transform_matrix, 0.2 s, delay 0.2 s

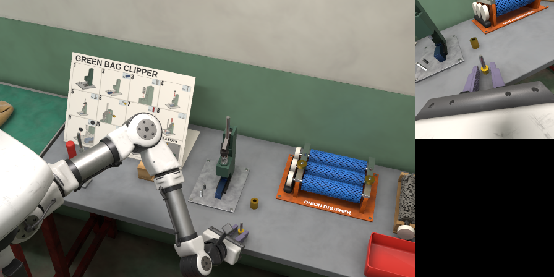R 691 -326 16, 93 -2 -38, -2 -100 0, 25. Base. Camera -159 -794 1291, 60 41 -69, 57 -82 1
matrix: 0.375 -0.017 0.927 0.691 -0.005 -1.000 -0.017 -0.326 0.927 0.001 -0.375 0.016; gripper: 0.025
base: 0.000 0.000 0.000

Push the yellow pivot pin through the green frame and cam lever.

matrix: 0.376 -0.018 0.927 0.691 -0.006 -1.000 -0.017 -0.326 0.927 0.001 -0.376 0.023; gripper: 0.000
